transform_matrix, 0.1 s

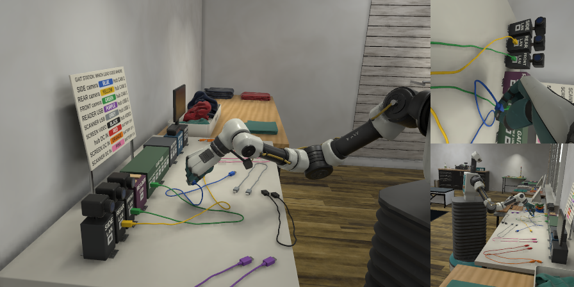R 532 -534 886, 10 -60 -79, 94 31 -11, 1, tips 15 36 124, 16 60 125, 7 45 62, -10 43 56, -22 42 51. Base. Camera 895 439 1325, -39 -87 -28, -91 40 2
matrix: -0.312 0.945 0.101 0.532 0.738 0.308 -0.600 -0.534 -0.598 -0.113 -0.794 0.886; gripper: 0.001; thumb: 0.015 0.036 0.124; index: 0.016 0.060 0.125; middle: 0.007 0.045 0.062; ring: -0.010 0.043 0.056; little: -0.022 0.042 0.051
base: 0.000 0.000 0.000

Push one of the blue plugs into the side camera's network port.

matrix: -0.329 0.937 0.122 0.543 0.732 0.334 -0.593 -0.522 -0.596 -0.106 -0.796 0.886; gripper: 0.000; thumb: 0.017 0.053 0.117; index: 0.019 0.043 0.118; middle: 0.007 0.045 0.063; ring: -0.010 0.043 0.055; little: -0.021 0.041 0.051
